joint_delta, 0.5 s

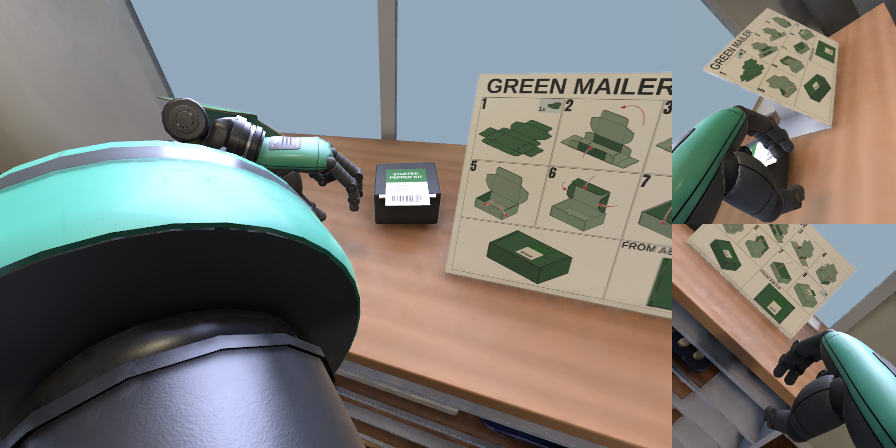R joints 52 100 -54 131 126 -29 -46, 412 -218 97, 20 27 -94, 54 77 33, 31, tips 15 24 125, 24 70 125, 6 70 125, -10 40 66, -21 39 60. L joints -23 19 81 139 100 -96 -35, 241 415 134, 30 -12 -94, -87 38 -33, 37, tips 15 -21 124, 24 -73 126, 7 -73 126, -10 -40 66, -21 -39 59. Torso joints 234. Base. Head 62 38. Camera 100 75 423, 28 70 -66, 88 -47 -12

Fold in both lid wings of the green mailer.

R500501499499502500498501t500500500i500501500r500500500l500500500 L500500500501500500501501t500500500i500500500m500500500r501500500l501500500 B415569569 E500500
